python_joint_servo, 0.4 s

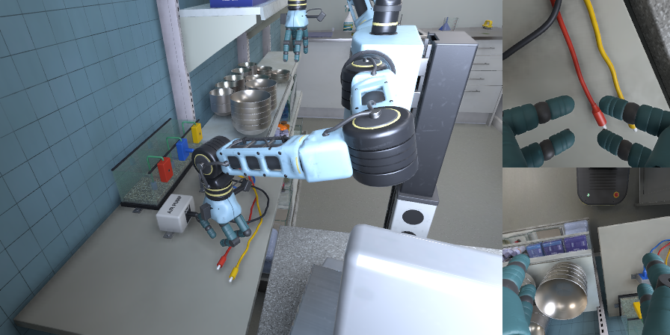R joints 154 45 -116 121 -42 90 156, 317 -140 1245, 0 0 -100, 0 100 0, 112, tips 19 -66 131, 19 66 131, -19 66 131, -19 -66 131. L joints 86 104 -103 116 84 -75 -11, 324 473 952, 0 -1 -100, -92 40 0, 20, tips 19 18 109, 19 -18 109, -19 -18 109, -19 18 109. Torso joints 770. Base. Camera 51 945 1465, 33 -79 -51, -93 -36 -5
right.servo_j([2.694, 0.779, -2.017, 2.110, -0.725, 1.572, 2.718])
right.gripper.move(0.112)
right.move_thumb(0.019, -0.066, 0.131)
right.move_index(0.019, 0.066, 0.131)
right.move_middle(-0.019, 0.066, 0.131)
right.move_ring(-0.019, -0.066, 0.131)
left.servo_j([1.506, 1.815, -1.790, 2.018, 1.467, -1.308, -0.200])
left.gripper.move(0.020)
left.move_thumb(0.019, 0.018, 0.109)
left.move_index(0.019, -0.018, 0.109)
left.move_middle(-0.019, -0.018, 0.109)
left.move_ring(-0.019, 0.018, 0.109)
torso.move(0.770)
base.move(0.000, 0.000, 0.000)

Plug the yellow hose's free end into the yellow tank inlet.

right.servo_j([2.694, 0.779, -2.017, 2.110, -0.726, 1.572, 2.718])
left.servo_j([1.514, 1.944, -1.812, 2.023, 1.480, -1.298, 0.015])
left.move_ring(-0.019, 0.019, 0.109)
